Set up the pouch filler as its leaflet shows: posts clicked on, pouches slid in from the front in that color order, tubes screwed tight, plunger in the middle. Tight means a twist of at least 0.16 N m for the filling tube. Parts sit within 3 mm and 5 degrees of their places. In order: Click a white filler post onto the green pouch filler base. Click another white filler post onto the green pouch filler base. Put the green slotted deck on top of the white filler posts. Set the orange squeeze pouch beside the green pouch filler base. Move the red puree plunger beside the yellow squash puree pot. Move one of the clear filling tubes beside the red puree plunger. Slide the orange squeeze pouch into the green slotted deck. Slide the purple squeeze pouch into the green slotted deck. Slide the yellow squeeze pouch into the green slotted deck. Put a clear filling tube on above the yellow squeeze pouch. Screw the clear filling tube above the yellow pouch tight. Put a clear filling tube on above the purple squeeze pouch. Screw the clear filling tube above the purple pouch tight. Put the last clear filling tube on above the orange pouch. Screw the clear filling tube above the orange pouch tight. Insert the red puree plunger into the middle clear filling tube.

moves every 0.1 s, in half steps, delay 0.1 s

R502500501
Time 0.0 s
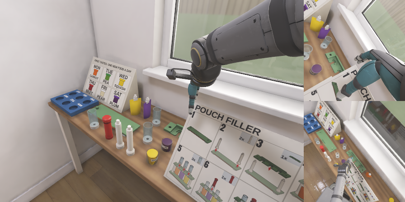C530 R534558356500600500528500596081t513490603i518589604m503590605e537490255

R502494501
R502480499e500482500
R502462499e500464500
R500448500e500450500
R502448501e501446502
R502460501e501456502
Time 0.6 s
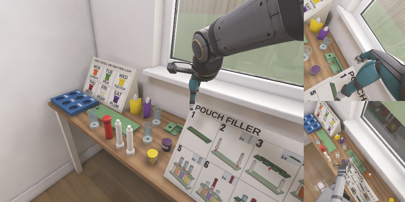C530 R534551356500600500528500596081t513490603i518589604m503590605e537483255

hold
hold
hold
hold
R464520506500498500500t500504501i500496501m500496500
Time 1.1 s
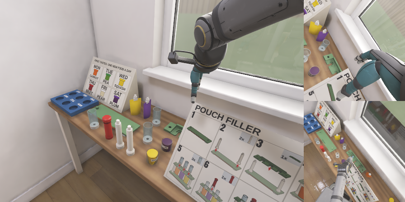C530 R534548356500600500528500596081t513490603i518589604m503590605e537480255

R426544511500496500500t500510501i500490501m500490500
R396562516t500511501i500487501m500488500
R386568517500494500500t500512500i500488500m500488500
R384568517501494502500t500511500i500489500m500488500
R384568517501494502500t500511500i500489500m500488500
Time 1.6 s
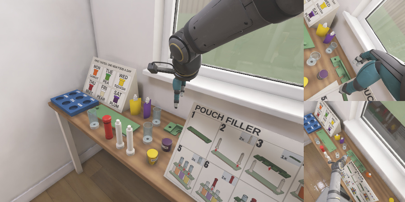C530 R518558358501600500526500597059t513503605i518574606m503575605e536481265

R386568517501494502500t500505500i500498500m500498500
R386568517t501516498i500491499m500495499
R386570517501494502500t500503500i500498500m500497500
R388570516t500507499i500493499m500495499
R402574514502494501500t500497500i500501500m500498500
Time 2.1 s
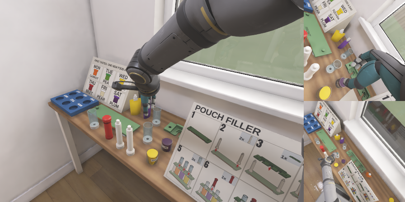C530 R494572362500600499522501597035t513517604i518563605m503566605e529487283

R424572510t500497500
R454554507
hold
R494508502
hold
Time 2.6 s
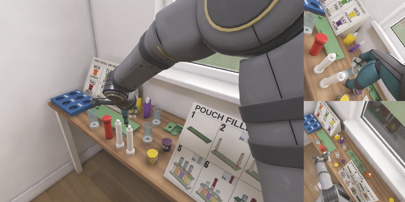C530 R481583364500600500520500598038t513514604i518564605m503564605e523493290

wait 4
R504498501
R506498500
hold
R504498499
hold
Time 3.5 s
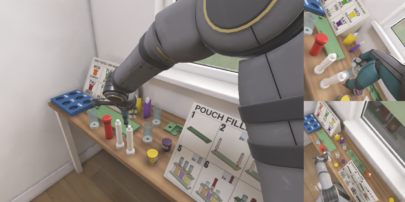C530 R481583364500600500520500598038t513514604i518564605m503564605e523493290

hold
R500526500
R500552500
R500574500
R502578499
R502572499
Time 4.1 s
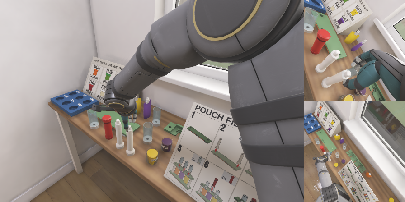C530 R481592364500600500520500598038t513514604i518564605m503564605e520496294

R502560499
R502538499
hold
R502506499
hold
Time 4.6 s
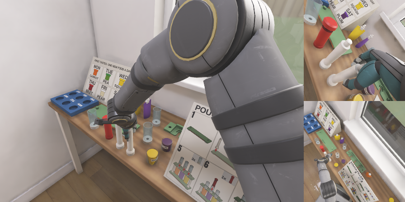C530 R481601364500600500520500598038t513514604i518564605m503564605e517500296

hold
hold
Rt500505500i500495500m500496500
hold
Ri500495500m500496500
Rt500504500i500495500m500496500
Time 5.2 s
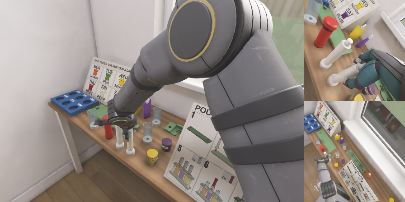C530 R481602364500600500520500598030t513518604i518560605m504561605e517500296

Ri500495500m500496500
Rt500503500i500495500m500496500
Rt500503500i500495500m500496500
Rt500499500i500500499m500496500
Ri500501499m500496500
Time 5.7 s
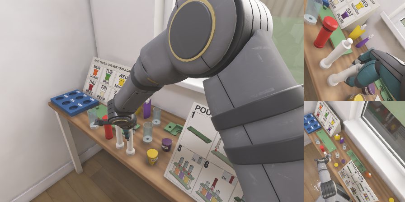C530 R481602364500600500520500598022t513520604i518555606m504555605e517500296

Ri500501500m500496500
Ri500501500m500496500
Ri500501500m500495500
Rt500504500i500499500m500500499
Rt500509498i500496499m500500499
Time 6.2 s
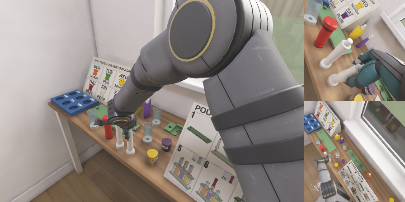C530 R481602364500600500520500598022t513519604i518556605m504550605e517500296

R502480499498498501500t500508498
R502446499t500506499m500497499
R501422518500494500500t500506499i500496499m500496499
R496422551500490500500t500508499i499495499
R491442584500488500500m500496499
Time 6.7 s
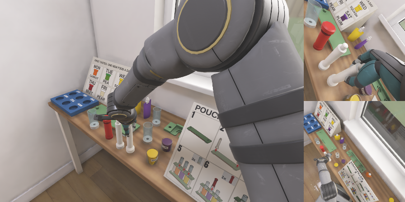C530 R481593365500600500518500598019t513521604i518555605m503552605e521497294

R488464608500488500500t500509498i500494499
R487480618500488500500
R486488623500486500500t501511497i500493498m501495498
R488500616501488502500t501512497
R489514603502490501500t501513497i499492498m500494498
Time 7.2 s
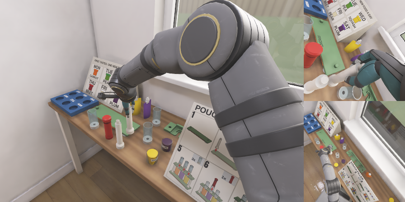C530 R477587387501600499509501600018t513522604i518554605m504551605e521509306

R493520575502492501500
R498516544
hold
Rt501511497i500493498m501495498
R501498502t500509498i500495498m501496498
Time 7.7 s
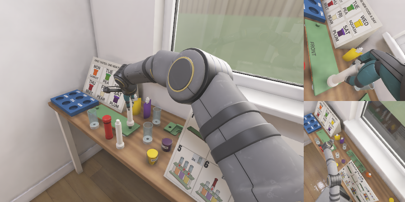C530 R476590400500600499505501600018t513522604i517554605m503551605e520519311

R500498500
hold
hold
hold
hold
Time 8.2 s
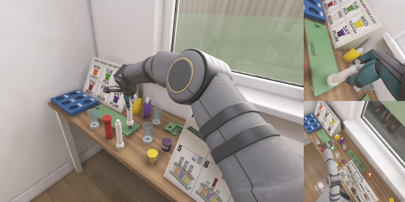C530 R476590400500600500505500600018t513522605i518554605m504551605e520519311

hold
R499498498
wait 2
R502498499
hold
R502500499
R504510501
R504520501498500501500
R504526501
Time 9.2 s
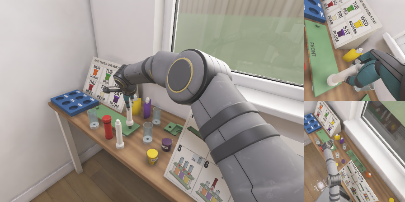C530 R476591400500600500505500600018t513522605i518554605m504551605e520520312

R504526499
R502516499
R502508499
hold
hold
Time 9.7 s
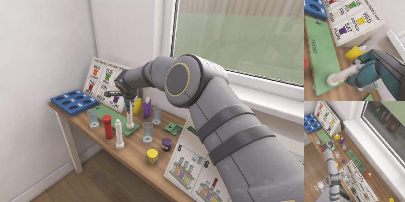C530 R476595400500600499505501600018t513522605i518554605m504551605e519522312

hold
R502506499t501512497i500494499m500495498
R502514499t501518495i499490497m500493497
R502520499t501519494i499489497
R502520499t501520494i499488496m500492497
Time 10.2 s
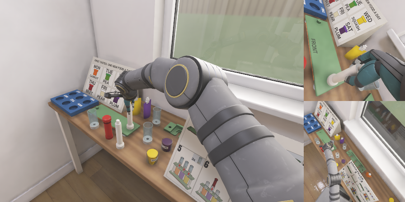C530 R476597400500600499505501600017t513522604i517554605m503551605e519523312

R502520499
R502524499t502522492i500486495m501491496
R502526499t502524491i500485495m501491496
R501528498498500501500t503527490i499483494m501490496
R501526498m501491497
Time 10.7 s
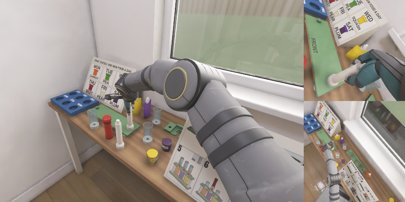C530 R476598400499600500505500600017t513522604i518553605m503550604e519524313

R501524498
R501514498e506506505
R501504498
R501494498
R502488499
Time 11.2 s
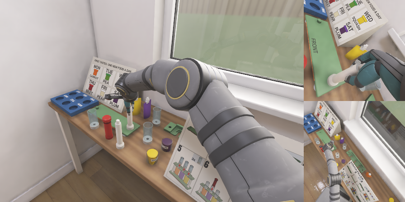C530 R476597400499600499505501600017t513523604i517553605m504550606e520523313

R502488499
Rt502523491i500484494
Rt502525491i500483494m500490495
Rt503527490i500482493
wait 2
Rt501514496i498491497m500495498
Rt499500500i499500500m501500500
Rt500499500i499501500m500501500
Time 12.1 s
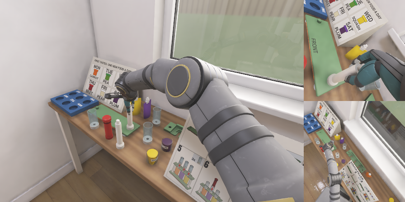C530 R476597400500600499505501600018t513522605i518554605m503550606e520523313

Rt500499500i500502500m500502500
Rt500499500i500502500m500502500
Rt500498500i500503500m500503500
Rt500493499i500508499m500510499
Ri500508500m500511500
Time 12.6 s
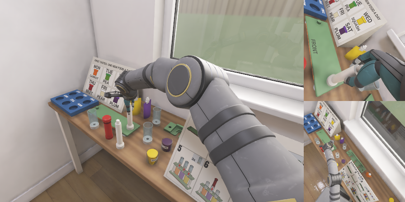C530 R476596400499600499505501600027t513518605i518559605m503556606e520522313

Rt500496500m500509500
Rm500504500
hold
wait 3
R502462499
R502424499
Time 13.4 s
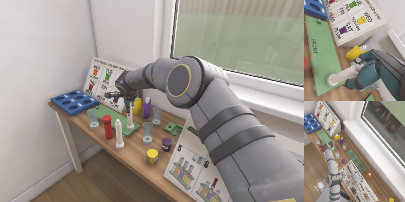C530 R476596400499600499505501600039t513514605i518564606m503564605e520522313

R502390499
R500384492
R489408462
R478442423
R470484392
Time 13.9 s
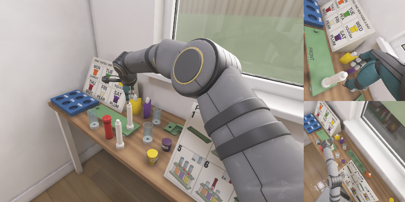C530 R475577397499600499505501600039t513514605i518565606m503565605e522511307

R467514379501500498500e498430444
R469542386
R474552405
R484542440
R495524470
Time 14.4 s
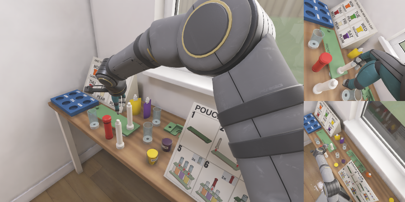C530 R468581375500600500505500600039t513514605i518565606m503565605e520500298

hold
hold
hold
R500526500
R500552500
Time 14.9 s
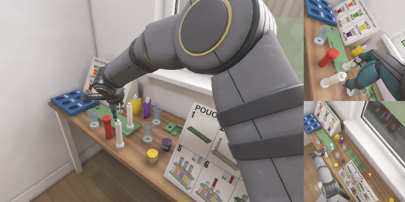C530 R468584373500600500505500600039t513514605i518565606m503565605e520500298

R500574500
R502580499501502502500
R502572499
R502560499
R502538499500500500500
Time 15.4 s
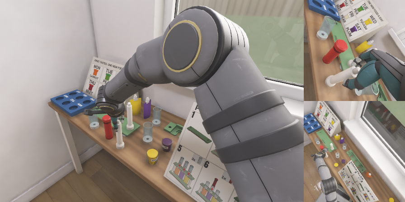C530 R468599373500600500505500600039t513514605i518565606m503565605e515507302

hold
hold
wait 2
Rt500507500i499494500m500495500
R502500501
Rt500506500i500494500m500495500
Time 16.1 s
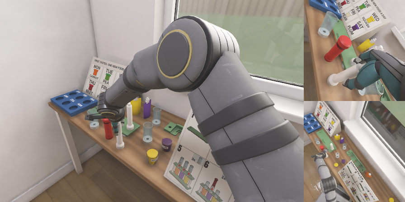C530 R468602372500600500505500600033t513517605i518562606m503562605e515508302

Rt500505500i500494500m500494500
Rt500505500i500494500m500494500
Rt500505500i500494500m500494500
Rt500500499i500499500m500494500
Rt500500499m500494499
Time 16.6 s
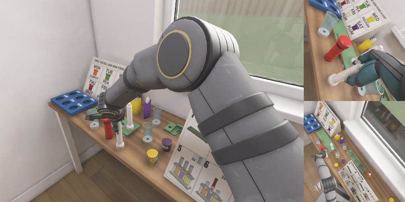C530 R468602373500600500505500600020t513522605i518555606m503554606e515508302

Rt500507498i500494498m500499499
Rt501514498i500491498m500499499
Rt501515497
Rt501513497i499492498m500497499
R502478499500498500500i499491497
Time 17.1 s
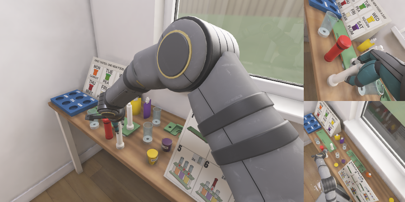C530 R468602373500600500505500600018t512523605i518554606m503553606e515508302

R502442499500496500500
R502406499500492500500m501496498
R502382499500488500500
R502372499500484500500
R501368498500482500500t502513496i499490497
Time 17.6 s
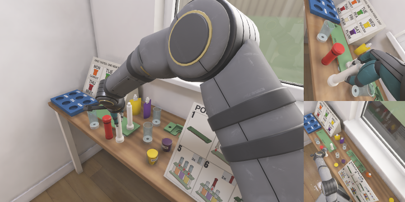C530 R468587373500600500500500600018t512523605i518554606m504553605e520500298

R502366499500480500500t502514496
R502366499498480501500t502515496i499489497
R502390499498484501500t502516496e534478482
R502430499
Rm500496498
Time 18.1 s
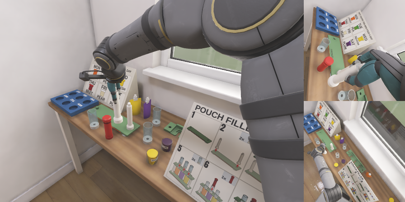C530 R468561372500600500488500599018t513523605i518554606m504553605e527493293

R502490499500498500500
hold
hold
hold
B499505497
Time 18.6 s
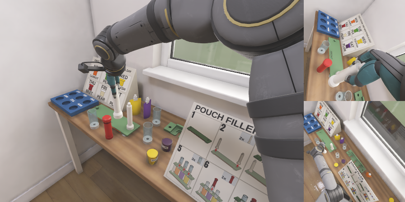C530 R468559372500600500486500599018t513523605i518554606m503553605e528493293

B499514493
B498524487
B497534482
B496543478
B496550474
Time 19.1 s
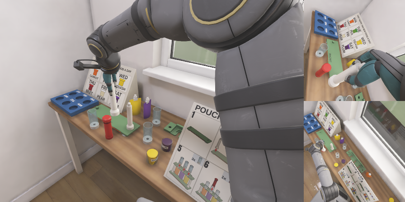C530 R461559379500600500492500600018t513523605i518554606m503553605e516493296

B496556470
B496562467
B495566465
B495568464
B495569464
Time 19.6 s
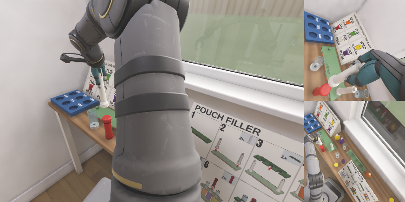C530 R446559395500600500504500600018t513523605i518554606m503553605e491493306

B496568464
B496565465
Rt501515496i499488496m500496499 B496561468
B495556471
B496549474
